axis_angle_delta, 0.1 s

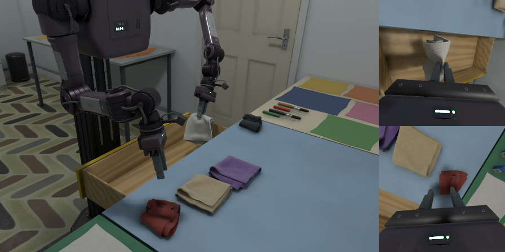R 481 -219 912, 25 0 -97, 54 -83 14, 42. L 272 274 855, 12 -50 -86, -7 -86 50, 9. Base. Camera 984 -766 1425, -53 72 -45, 80 60 2

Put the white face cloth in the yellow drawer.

right position: 0.0 0.0 0.0; rotation: 0.97 -0.25 -0.05 0.1
left position: -0.1 0.0 -4.1; rotation: 0.32 0.95 -0.05 0.6; gripper: 0.5
base: 0.0 0.0 0.0
